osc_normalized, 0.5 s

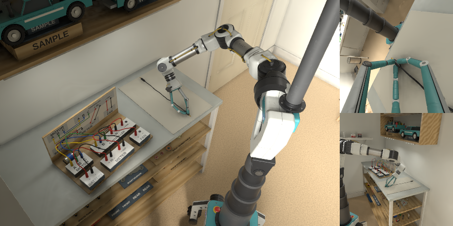R 360 -391 818, -54 41 -73, 58 -45 -68, 7, tips 0 -11 199, 9 3 197, -9 3 197. Base. Camera 284 821 2107, 9 -67 -73, -98 -19 4

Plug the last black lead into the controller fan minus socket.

[-0.268, 0.193, 0.026, -0.263, -0.354, 0.018, 1.00, 0.000, -0.006, 0.001, 0.000, 0.000, 0.000, 0.000, 0.000, 0.000, 0.000, 0.000, 0.000]
